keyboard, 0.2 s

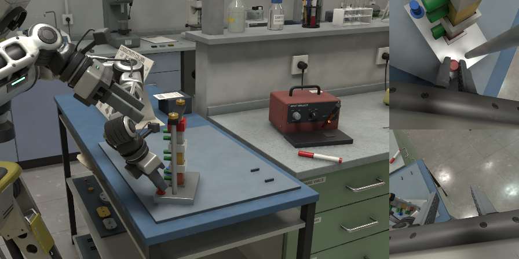R -111 264 827, 78 62 8, 10 0 -99, 58. L -90 549 1072, 42 85 32, 63 -2 -78, 14. Base. Camera 607, 0 34 94, 100 0 0

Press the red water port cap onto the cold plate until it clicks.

L> f7 x6
